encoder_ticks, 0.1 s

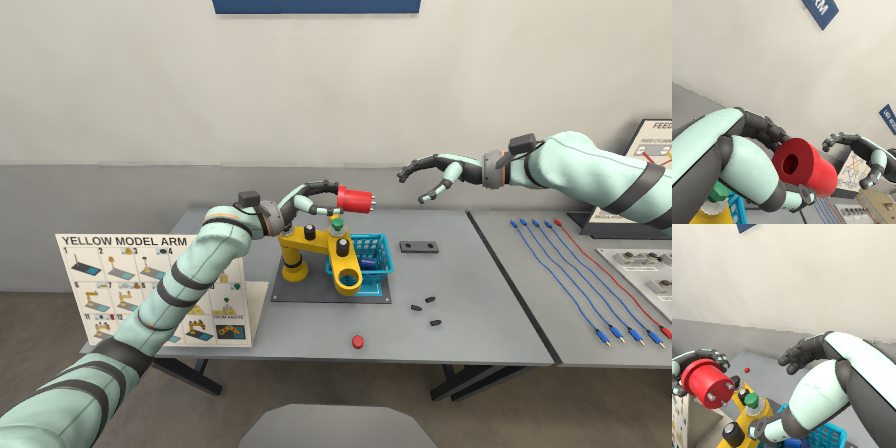R joints 69 80 -57 109 144 -38 37, 476 -136 385, -26 83 -50, 95 30 0, 62, tips 12 2 104, 20 77 105, 5 77 105. L joints 33 32 -21 124 65 -48 102, 451 7 369, -5 -100 -5, -100 5 1, 46, tips 13 -10 104, 20 -68 105, 5 -68 105. Torso joints 300. Base. Head 2 40. Camera 114 2 633, 72 2 -70, 3 -100 0
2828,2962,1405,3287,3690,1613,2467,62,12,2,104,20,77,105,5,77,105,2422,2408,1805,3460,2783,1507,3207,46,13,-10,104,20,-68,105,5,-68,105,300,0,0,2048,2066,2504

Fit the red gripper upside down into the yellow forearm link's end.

2844,2989,1402,3277,3683,1521,2453,62,12,2,104,20,77,105,5,77,105,2493,2484,1768,3435,2909,1488,3146,31,15,-39,97,18,-52,102,5,-55,102,300,0,0,2048,2066,2504
